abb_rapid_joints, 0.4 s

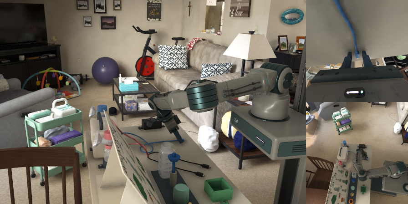R joints -26 92 -70 106 67 80 110, 394 -179 15, -50 3 -87, -5 -100 0, 32. Torso joints 578. Base. Camera 753 1007 599, -18 -93 -31, -98 18 1
MoveAbsJ [-26.2,91.5,-70.5,105.8,67.3,80.0,109.5], vmax, fine, tool0;
g_MoveTo 31.9;
Set_torso [577.8];
Set_base [0.0,0.0,0.0];

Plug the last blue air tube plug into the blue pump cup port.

MoveAbsJ [-26.2,92.0,-70.6,105.6,67.6,80.2,109.5], vmax, fine, tool0;
g_MoveTo 0.0;
